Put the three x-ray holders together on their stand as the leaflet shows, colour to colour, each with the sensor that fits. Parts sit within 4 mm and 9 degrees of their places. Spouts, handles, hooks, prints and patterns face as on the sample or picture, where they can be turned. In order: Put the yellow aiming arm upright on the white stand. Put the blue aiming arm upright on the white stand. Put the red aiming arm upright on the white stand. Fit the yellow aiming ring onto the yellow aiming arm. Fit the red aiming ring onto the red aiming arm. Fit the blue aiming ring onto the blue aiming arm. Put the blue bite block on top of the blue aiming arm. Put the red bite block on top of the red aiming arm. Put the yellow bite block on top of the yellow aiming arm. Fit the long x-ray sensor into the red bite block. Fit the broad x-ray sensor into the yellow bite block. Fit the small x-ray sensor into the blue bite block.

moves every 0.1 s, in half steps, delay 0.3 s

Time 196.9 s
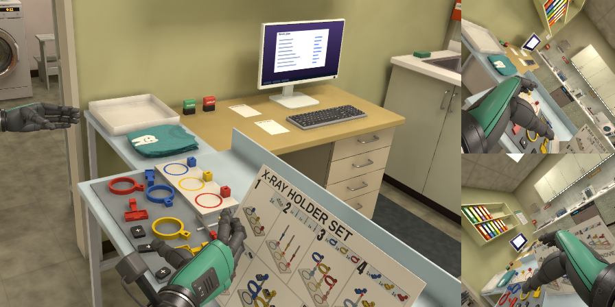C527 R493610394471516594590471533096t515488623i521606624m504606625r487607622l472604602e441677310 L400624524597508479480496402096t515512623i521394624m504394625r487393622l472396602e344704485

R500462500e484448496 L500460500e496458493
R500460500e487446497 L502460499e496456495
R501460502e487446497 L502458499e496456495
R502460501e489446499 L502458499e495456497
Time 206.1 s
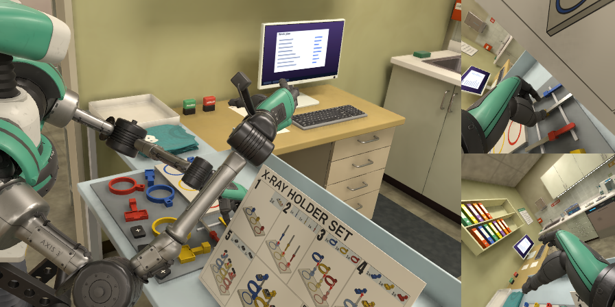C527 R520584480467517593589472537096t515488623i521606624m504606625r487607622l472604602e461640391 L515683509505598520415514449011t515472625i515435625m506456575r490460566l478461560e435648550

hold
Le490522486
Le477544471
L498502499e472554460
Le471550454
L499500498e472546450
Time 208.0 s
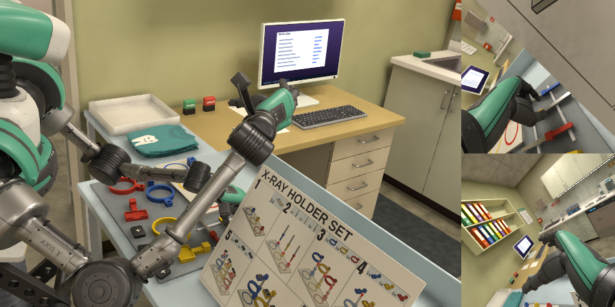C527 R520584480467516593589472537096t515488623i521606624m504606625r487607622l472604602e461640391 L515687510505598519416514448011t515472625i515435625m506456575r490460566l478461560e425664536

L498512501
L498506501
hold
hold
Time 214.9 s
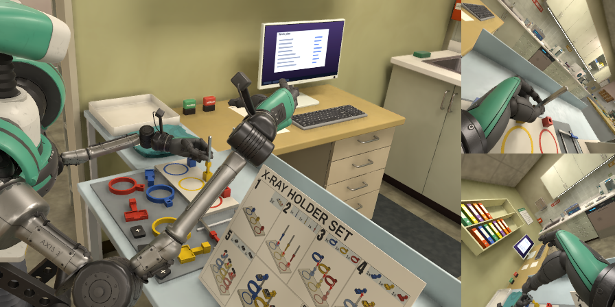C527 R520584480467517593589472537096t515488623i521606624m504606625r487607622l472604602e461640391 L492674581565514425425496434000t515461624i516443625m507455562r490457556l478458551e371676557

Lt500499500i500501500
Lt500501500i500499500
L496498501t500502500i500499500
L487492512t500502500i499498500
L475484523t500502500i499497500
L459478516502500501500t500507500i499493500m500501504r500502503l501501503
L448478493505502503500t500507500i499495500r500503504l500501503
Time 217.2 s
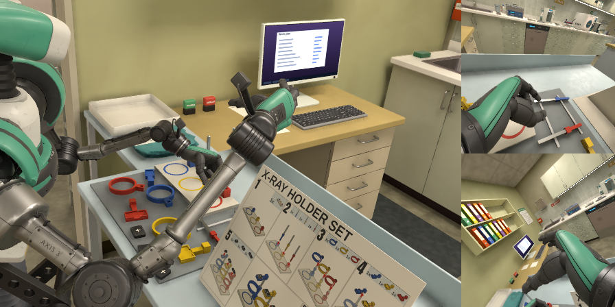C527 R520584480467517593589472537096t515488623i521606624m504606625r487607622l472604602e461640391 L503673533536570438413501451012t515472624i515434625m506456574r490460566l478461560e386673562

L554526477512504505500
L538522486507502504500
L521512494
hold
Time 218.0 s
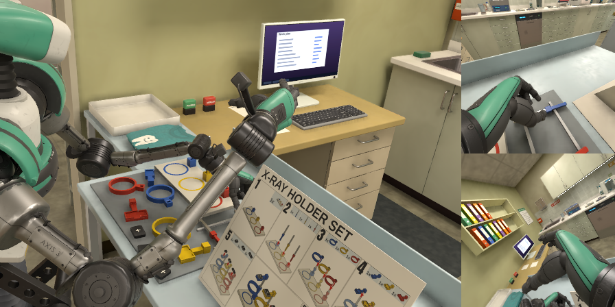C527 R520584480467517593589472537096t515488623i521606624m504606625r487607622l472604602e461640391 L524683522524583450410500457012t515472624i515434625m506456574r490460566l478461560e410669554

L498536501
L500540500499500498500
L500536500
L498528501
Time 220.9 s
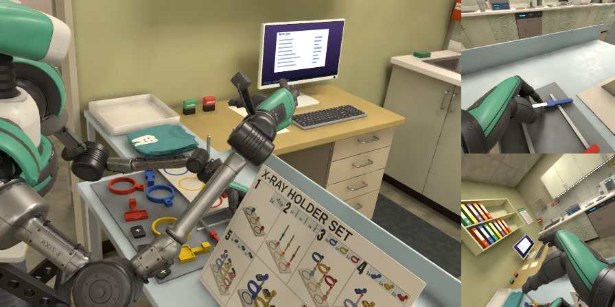C527 R520584480467516593589472537096t515488623i521606624m504606625r487607622l472604602e461640391 L523693522525583449410501457000t514463624i517445625m506456567r490460559l479460554e407671553

L459440532531518493500m500499498r500499499l500499499
L457448539531520493500
L458454543531520493500
L460462544533520493500r500498499
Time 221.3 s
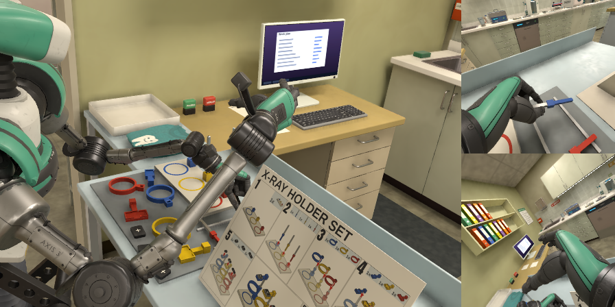C527 R520584480467516593589472537096t515488623i521606624m504606625r487607622l472604602e461640391 L518681526524588459407509464000t515463624i517445625m506456563r490459557l478459551e406669558

L463466546533522493500
L463470546531522493500
L463474546531520493500
L463478546531520493500
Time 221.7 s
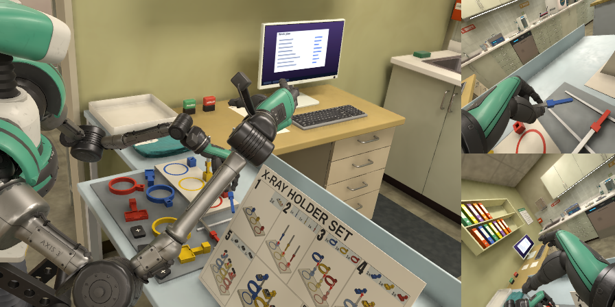C527 R520584480467516593589472537096t515488623i521606624m504606625r487607622l472604602e461640392 L510672535524594478404520482000t515463624i517445625m506455563r490457556l478458551e401665569

L465480547531520493500e458458551
L467482546531522493500e456454550
L468484548531522492500
L466486549531522492500
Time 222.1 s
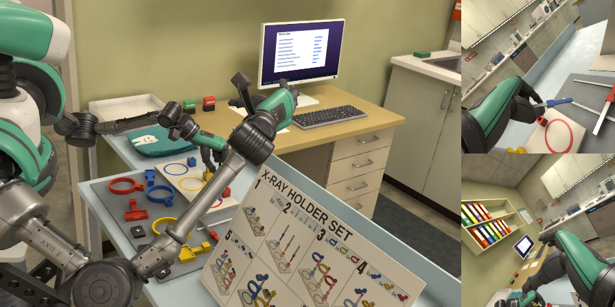C527 R520584480467516593589472537096t515488623i521606624m504606625r487607622l472604602e461640392 L502667546527596497404527502000t515463624i517445625m506455563r490457556l478458551e394659579

L466486549531520492500
L468488550531520492500t503489496
L469490552531522493500
L470492550531520493500
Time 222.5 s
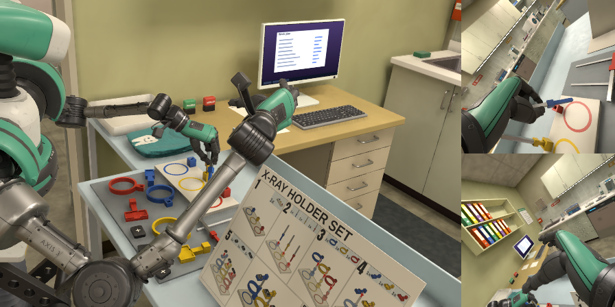C527 R520584480467516593589472537096t515488623i521606624m504606625r487607622l472604602e461640391 L495664556534593514408530524000t515463624i517445625m506455563r490457556l478458551e383649589

L471494545527518493500
L474496540523518494500e457428516
L474494542525520493500e454480498
L472498549527520493500
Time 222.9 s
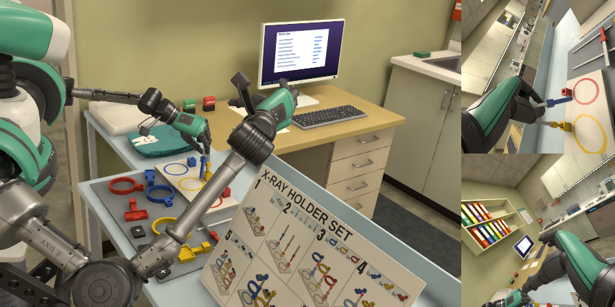C527 R520584480467516593589472537096t515488623i521606624m504606625r487607622l472604602e461640392 L489662567542586529414527544000t516463624i517445625m506455563r490457556l478458551e372634596

L468500558529520492500
L468502563531522492500
L469504569533522493500
L472506570533522493500
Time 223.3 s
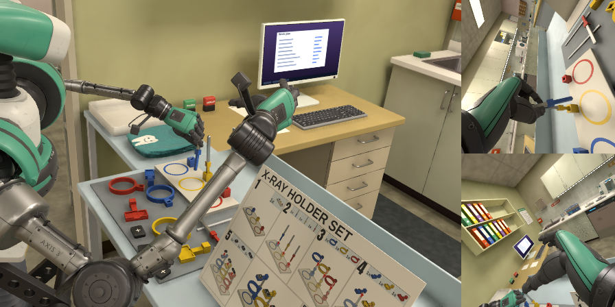C527 R520584480467516593589472537096t515488623i521606624m504606625r487607622l472604602e461640391 L484661576551577537424522561000t516463624i517445625m506455563r490457556l478458551e362627596

L479510566529520492500
R500500500 L484514562525518493500
L493516550521516494500
L499516535515512496500
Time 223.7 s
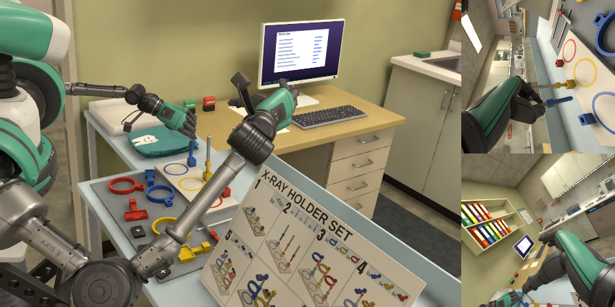C527 R520584480467516593589472537096t515488623i521606624m504606625r487607622l472604602e461640391 L478661590562565544436511576000t516463624i517445625m506455563r490457556l478458551e351630592

L501512520510506497500
hold
hold
hold
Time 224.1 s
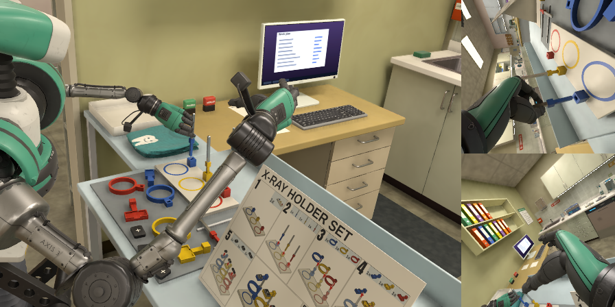C527 R520584480467517593589472537096t515488623i521606624m504606625r487607622l472604602e461640391 L478664600569557545444503583000t516463624i517445625m506455563r490457556l478458551e349632591

L500500500498502499500
L502500501495502495500
L501502502
L500504500498500499500
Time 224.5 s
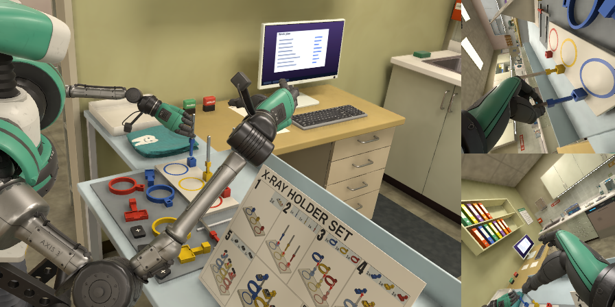C527 R520584480467517593589472537096t515488623i521606624m504606625r487607622l472604602e461640391 L478665600570556545444502583000t516463624i517445625m506455563r490457556l478458551e349632591

L499508498
L500512500
L500516500
L500518500
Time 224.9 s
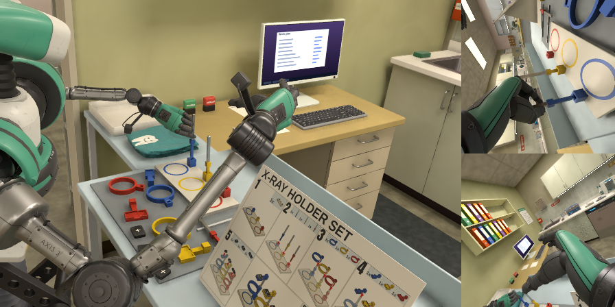C527 R520584480467517593589472537096t515488623i521606624m504606625r487607622l472604602e461640391 L478666600571556543445506583000t516463624i517445625m506455563r490457556l478458551e349634590

L498522501
L498524501
L499520498e502500501
L499516498
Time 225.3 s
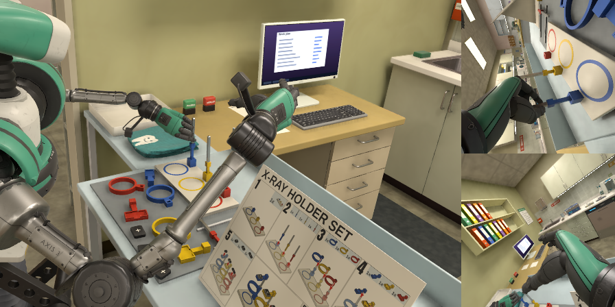C527 R520584480467517593589472537096t515488623i521606624m504606625r487607622l472604602e461640391 L478669600571556543445506583000t516463624i517445625m506455563r490457556l478458551e349635590

L500512500
hold
hold
hold
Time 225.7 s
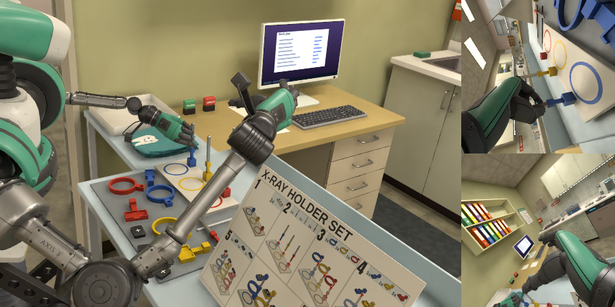C527 R520584480467516593589472537096t515488623i521606624m504606625r487607622l472604602e461640391 L478674600571556543445506583000t516463624i517445625m506455563r490457556l478458551e349636590

Lt501495498i501506498
Lt500499500i500501500
Lt500501500i500499500
L497498497t500501500i500498500
L485492490t501502500i500498500
L469484479t500502500i499497500
L462480467494496502500t500507500i499492500m500502503r500502504l501502502
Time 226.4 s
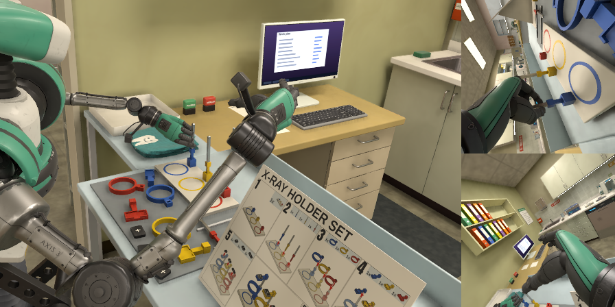C527 R520584480467517593589472537096t515488623i521606624m504606625r487607622l472604602e461640391 L478674601571556543445506583001t515465624i517444626m506455563r490457556l478458551e350636590

L465478456487490504500t500505500m500501504l501503503
L481482445479484508500i499495500m500501507r500502507l500502505
L499488436474480509500m500500505
L511490433471478508500l501500503
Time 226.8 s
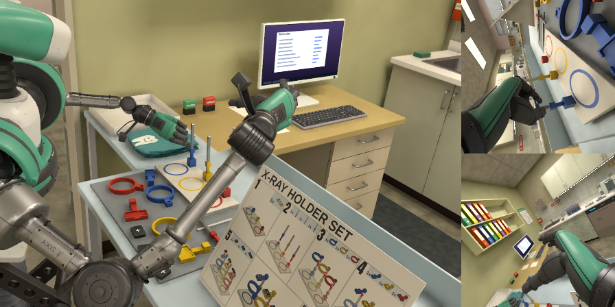C527 R520584480467517593589472537096t515488623i521606624m504606625r487607622l472604602e461640392 L473671596570557543444507583006t515468624i516440626m506455563r490457557l478459552e344636587

L515494436471476506500m500500502r500500502l501500502
L517494439471476506500m500500502r500500502
L517494441469476508500t499501501m500500502l500500502
L518496443469478508500m500500502r500500501
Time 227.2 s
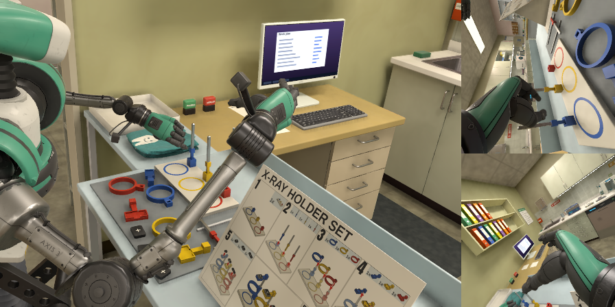C527 R520584480467516593589472537096t515488623i521606624m504606625r487607622l472604602e461640392 L471669584561568541433517572011t516471624i515434626m507456570r490460563l479461557e342635586

L520498445469478507500m500500502
L521500447469478507500m500500502
L521500449469478508500
L522500450471478508500
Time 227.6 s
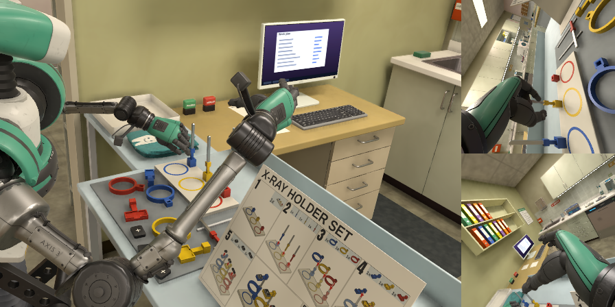C527 R520584480467517593589472537096t515488623i521606624m504606625r487607622l472604602e461640391 L474668571550579535421526555012t515472625i515434626m507457572r490460565l479461559e349645585

L520500451471478506500
L519502449469478507500
L519502449469478507500
L518502452471478506500
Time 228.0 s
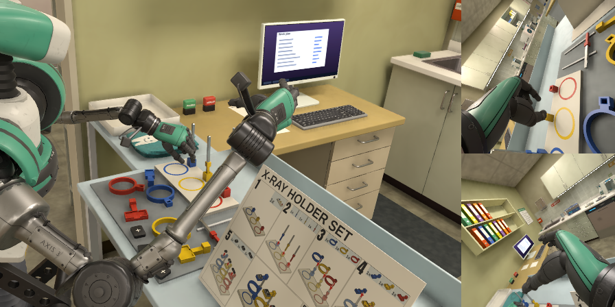C527 R520584480467517593589472537096t515488623i521606624m504606625r487607622l472604602e461640391 L478669561541588524412531534012t515473625i515434626m507457574r490460566l479461559e359654582

L518504452471480506500
L520504451469480508500
L522504450469480508500
L522506452469480507500
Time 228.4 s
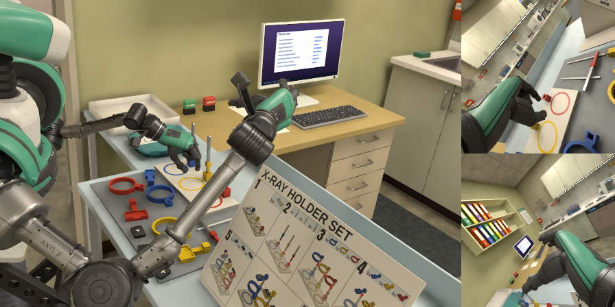C527 R520584480467517593589472537096t515488623i521606624m504606625r487607622l472604602e461640391 L481670550534594510406533512012t515473625i515434626m507457574r490460566l479461559e369664576

L520508453471480506500
L520510451471478506500
L521512449469478507500
L523512448469480507500
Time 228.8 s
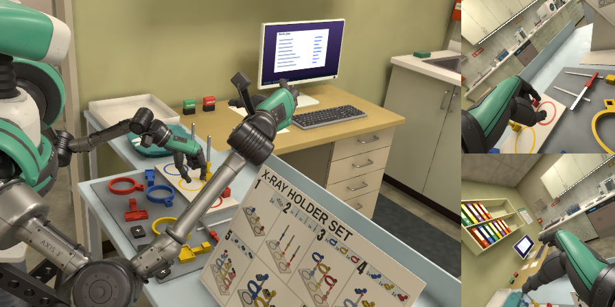C527 R520584480467517593589472537096t515488623i521606624m504606625r487607622l472604602e461640391 L486671539528596493404528491012t515473625i515434626m507457574r490460566l479461559e378671566

L523514448468480505500
L523520448470480504500
L523524446471480506500
L520528453472482506500
